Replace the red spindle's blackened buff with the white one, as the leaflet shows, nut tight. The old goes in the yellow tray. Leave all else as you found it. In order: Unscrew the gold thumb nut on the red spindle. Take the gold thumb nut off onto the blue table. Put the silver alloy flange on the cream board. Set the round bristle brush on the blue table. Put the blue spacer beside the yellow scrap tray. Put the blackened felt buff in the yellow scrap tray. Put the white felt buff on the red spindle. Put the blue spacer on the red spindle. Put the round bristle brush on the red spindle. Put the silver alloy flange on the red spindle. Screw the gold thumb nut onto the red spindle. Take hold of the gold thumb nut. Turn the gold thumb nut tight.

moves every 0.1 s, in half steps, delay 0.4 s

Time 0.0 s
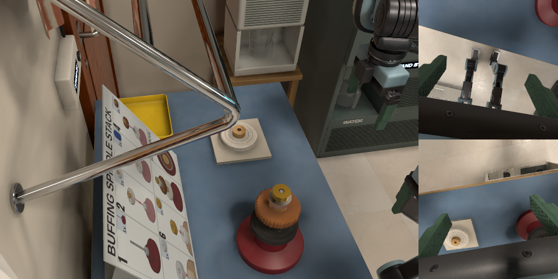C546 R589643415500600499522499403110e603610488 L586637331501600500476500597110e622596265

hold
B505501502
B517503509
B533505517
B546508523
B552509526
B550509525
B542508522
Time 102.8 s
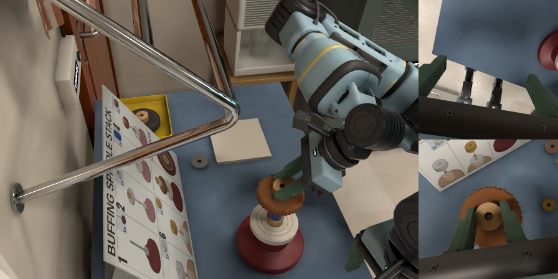C546 R538652368443582507512500599033e548603439 L562637307501600500466500594110e605596245

R500540500500500500523
R502520498
R502506500
hold
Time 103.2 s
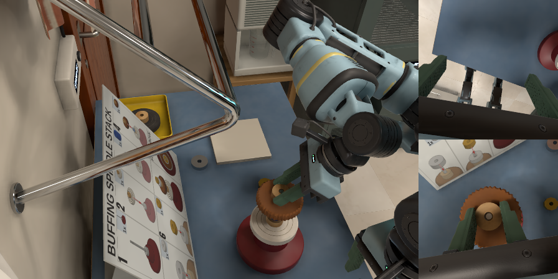C546 R538658368443582507512500599033e547606439 L562637307501600500466500594110e605596245

hold
hold
R500466500e509480507
R495436505500500500508e520464518
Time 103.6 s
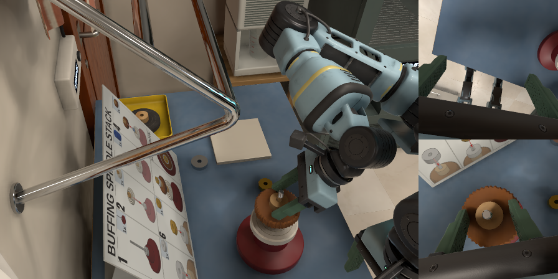C546 R538663368443582507512500599056e545609438 L562637306501600500466500594110e605596245

R478442534
R456470565
R442500584500498498500
R441522588500494498500
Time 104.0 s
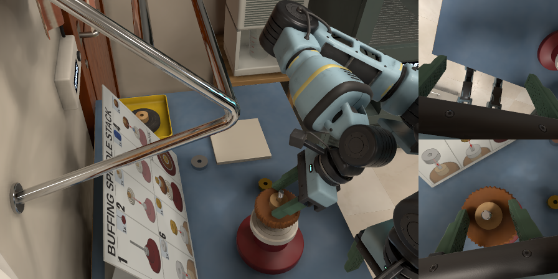C546 R538661368443582507512500599056e546608438 L562638306501600500466500594110e605596245

R444536584500492500500
R446544580500492502500e557554579
R447550578500492502500
R447552578500492500500
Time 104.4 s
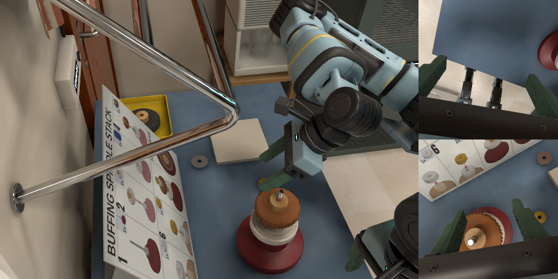C546 R530653380443582507511500599064e553610454 L562637307501600500466500594110e605596245

R447552578500492500500
R447550578500490500500
R447552578500490500500
R449554577500490500500
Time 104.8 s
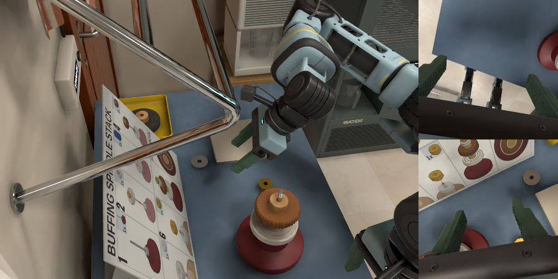C546 R519661396443582503506500600064e565622472 L562637306500600500466500594110e605596245

R456566565500488500500
R464576550500486502500
R479574528500486502500
R493560507500488500500
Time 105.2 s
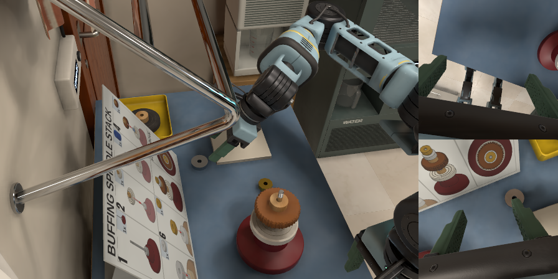C546 R505673415443582499498500600064e577631482 L562637307500600500466500594110e605596245

R500534496
R502512496
hold
hold
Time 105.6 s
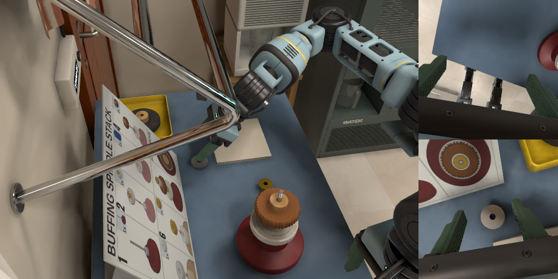C546 R497689426443582493488500599064e583635485 L562637307501600500466500594110e605596245

R500516500
R500532500
R500536500
R498528498
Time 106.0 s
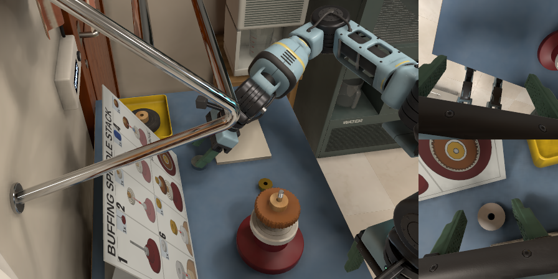C546 R498693426444582492486500599064e583636485 L562637306501600500466500594110e605596245

R500518500
hold
hold
R500500500500500502460
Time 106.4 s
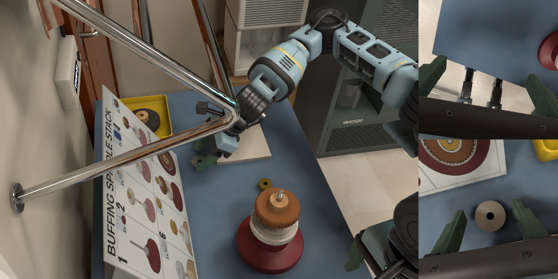C546 R498698426444582492486500599064e582636484 L562637307501600500466500594110e605596245

R500500500500500502460
R500500500500500500460
R500500500500500500460
R500500500500500500490
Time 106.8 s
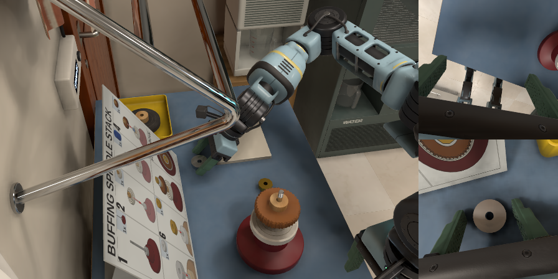C546 R498701426444582492486500599064e581637484 L562637307501600500466500594110e605596245

R500500500500500500490
R500500500500500500490
hold
hold
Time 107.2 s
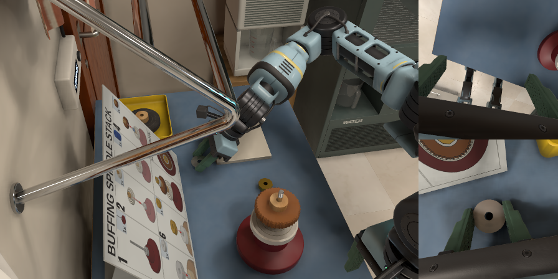C546 R498701426443582492486500599040e582637484 L562637307501600500466500594110e605596245

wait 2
R500468500500502500500
R500436500500504500500
R505414493500506500500
R512410481500508500500
R524414465500510500500
R534426450500508498500
R541436438500508498500e468474482 Le500500500
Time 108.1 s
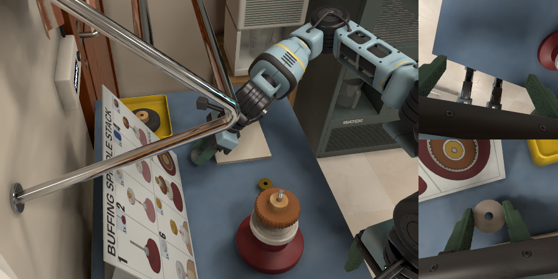C546 R498692426443582493488500599040e583636485 L562637307501600500466500594110e605596245

R544442433500508500500
R546444431500508500500
R549450429500508500500
R547448429500508500500
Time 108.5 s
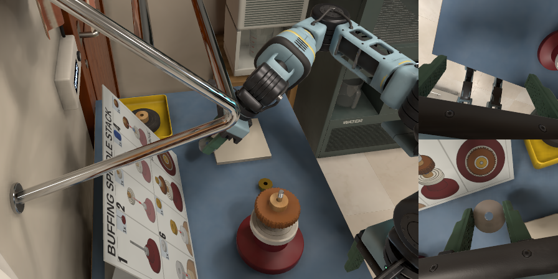C546 R504674417443582496494500600040e580634484 L562637307501600500466500594110e605596245

R547448429500506500500e448450448
R546448431500506500500e451442440
R548448431500508500500e453440436
R549454427500508500500e454436426
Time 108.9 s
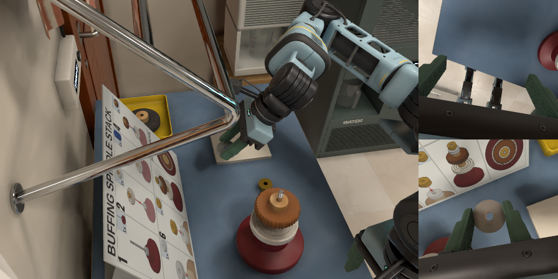C546 R515662402442582500500500600040e571627477 L562637307501600500466500594110e605596245

R551464425500508500500
R549478425500508500500
R546492431500506498500
R536502448
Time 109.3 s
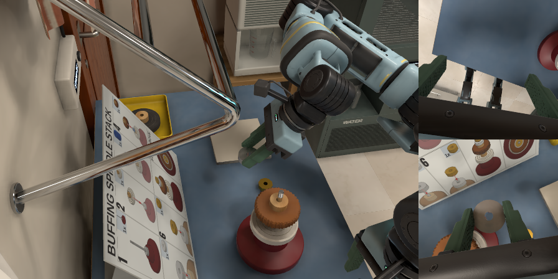C546 R525651387442582503506500600040e560615465 L562637307501600500466500594110e605596245

R524508465498502500500
R512516481
R505522493
R502516498e498502496
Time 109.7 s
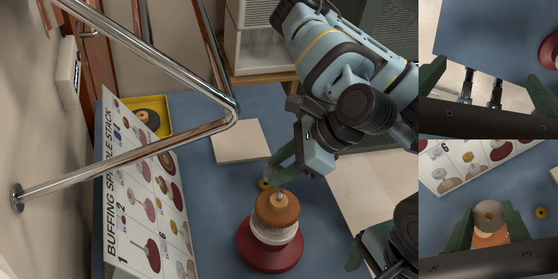C546 R536647372443582507511499599040e552604446 L562638306501600500466500594110e605596245

Re502496498
hold
hold
R498508500
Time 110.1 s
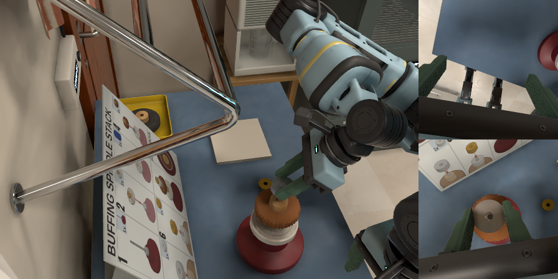C546 R539651368443582506511500599040e549603440 L562637307501600500466500594110e605596245

R498516500
R498524500
R498526500
R502518500
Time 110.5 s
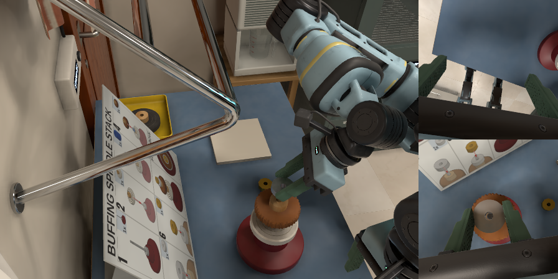C546 R539651368443582506511500599040e549602440 L562637307501600500466500594110e605596245

hold
R502502500
R500502502
R500504502
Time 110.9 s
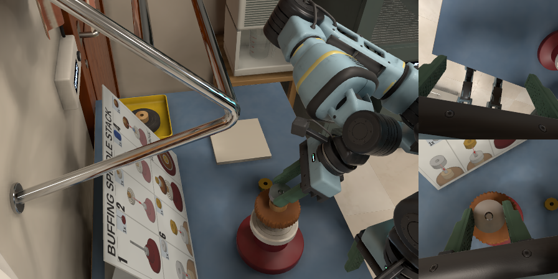C546 R538656368443582506511500599040e548605439 L562637307501600500466500594110e605596245

R500504500
hold
hold
hold
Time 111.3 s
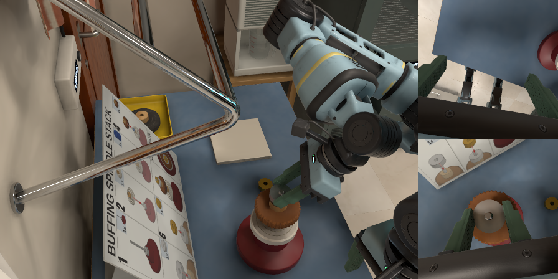C546 R539657368443582506511500599040e548605439 L562637306501600500466500594110e605596245

R500508500
R500514500500500500524
R500512500
hold
hold
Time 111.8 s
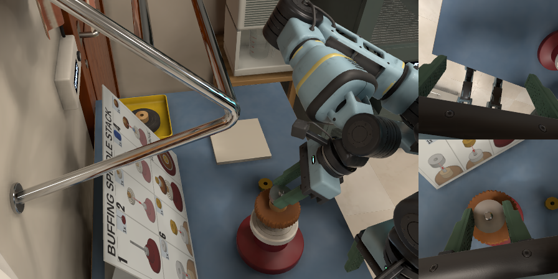C546 R539657368443582506511500599040e547606439 L562637307501600500466500594110e605596245

hold
hold
R500466500503490494500
R502436502507478489492e523472529
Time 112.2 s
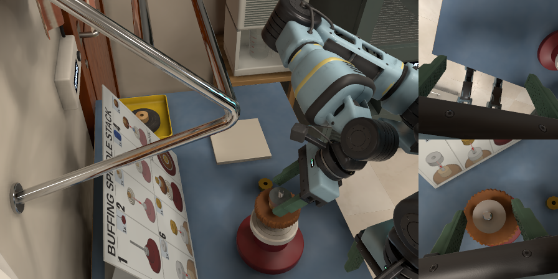C546 R539659368443582506511500599064e547607439 L562637307501600500466500594110e605596245

R504430517508472485500
R504440535508468485500
R501460559508468483500
R499478576508468483500
R500492591510468483500
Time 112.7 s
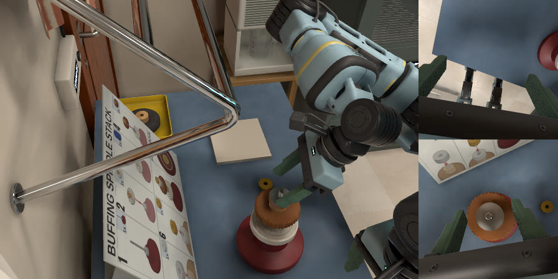C546 R539652369446584504503497600063e549604442 L562637306501600500466500594110e605596245

R503502597510466485500
R503510595508466485500
R502520587508468483500
R503538565510468483500
